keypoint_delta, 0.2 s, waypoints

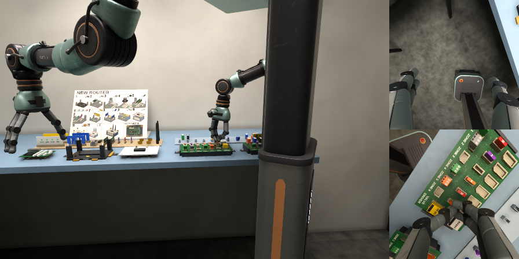R 104 275 1046, -11 99 1, -69 -9 71, 0, tips 0 -3 144, 12 4 145, -12 5 146. L -459 179 677, 0 100 0, 49 0 87, 126, tips 0 75 145, 12 -74 147, -12 -74 147. Base. Camera 334, 0 21 98, 100 1 0

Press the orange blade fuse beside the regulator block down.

R502507499502499501502499501t500504498i500496499m500496498 L500500500500500501500500501 B500500500
